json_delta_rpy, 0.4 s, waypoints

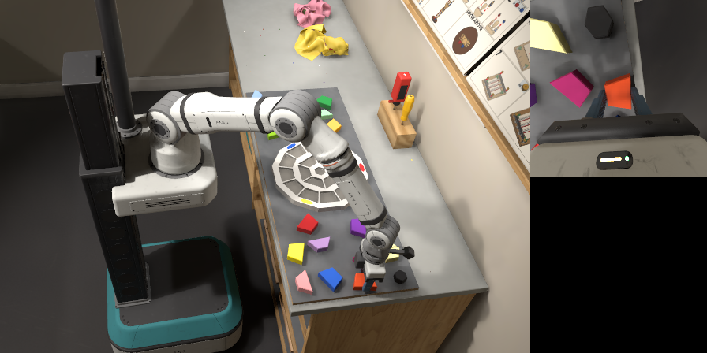R 538 -419 37, 0 0 -100, -18 -98 0, 44. Base. Camera 26 -1119 1311, 18 65 -74, 98 -21 6

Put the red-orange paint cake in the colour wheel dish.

{"arm": {"position": {"x": 4.8, "y": 23.7, "z": 41.9}, "rotation": {"roll": 0.0, "pitch": 0.0, "yaw": 4.2}, "grip": 0.31}, "base": {"forward": -0.1, "left": 0.0, "turn_left": 0.0}}
